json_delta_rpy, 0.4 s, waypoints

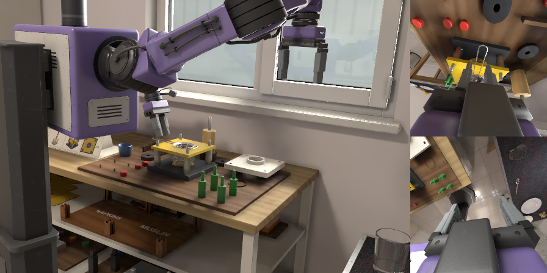R 450 -400 419, 0 0 -100, 0 -100 0, 94. L 507 221 136, 2 -40 -92, 98 18 -5, 30. Base. Camera -449 -992 515, 68 69 -24, 72 -69 4

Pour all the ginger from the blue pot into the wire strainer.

{"right": {"position": {"x": 0.4, "y": 0.8, "z": 0.0}, "rotation": {"roll": 0.1, "pitch": 0.1, "yaw": 0.1}}, "left": {"position": {"x": -15.5, "y": 39.8, "z": 14.4}, "rotation": {"roll": -7.1, "pitch": 1.2, "yaw": -35.8}, "grip": 0.81}}
